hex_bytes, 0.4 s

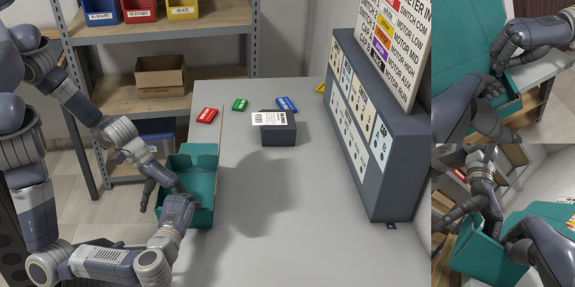R -118 749 703, 20 69 70, 11 -72 68, 0, tips 11 65 114, 19 52 124, 1 52 126, -13 55 123, -30 54 111. L -175 781 732, -6 92 -38, -99 -2 12, 79, tips 15 8 124, 21 -86 125, 4 -86 125, -12 -86 122, -28 -95 107. Base. Camera 1614, -3 61 79, 100 4 0

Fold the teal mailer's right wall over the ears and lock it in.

800800800800800800FFB80080080080080080080080080080080080080080080081785380998C7E381741A8008008007FF85180280185180180185180080086981D800800800
